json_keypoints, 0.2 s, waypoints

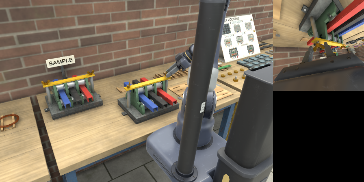R 394 -122 171, 42 58 -70, -81 59 1, 39. Base. Camera -390 533 633, 75 -44 -50, -50 -86 0
{"arm": {"points": [344.1, -190.9, 255.6, 417.9, -139.0, 171.1, 370.3, -104.1, 171.6]}, "base": [0.0, 0.0, 0.000]}

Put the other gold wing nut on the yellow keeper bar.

{"arm": {"points": [344.1, -191.0, 251.3, 414.2, -136.4, 166.9, 374.2, -107.0, 167.3]}, "base": [-0.1, -0.1, 0.000]}
